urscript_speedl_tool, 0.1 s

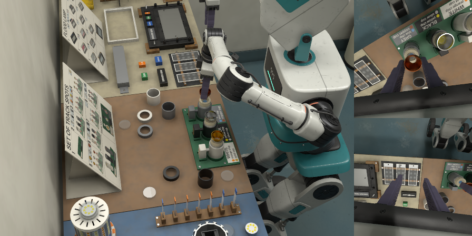R 123 1156 1550, 0 100 -1, 9 -1 -100, 54. L 103 1274 1305, -7 100 1, -17 -1 -99, 44. Base. Camera 1422, 0 74 68, 100 0 0

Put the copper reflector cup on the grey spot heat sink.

speedl(in_tool([0.000, 0.000, 0.000, 0.00, 0.00, 0.00]), a=5) # right
rq_move(147) # right
speedl(in_tool([0.005, -0.007, 0.020, 0.00, 0.00, 0.00]), a=5) # left
rq_move(175) # left
set_base([0.000, 0.000, 0.00])
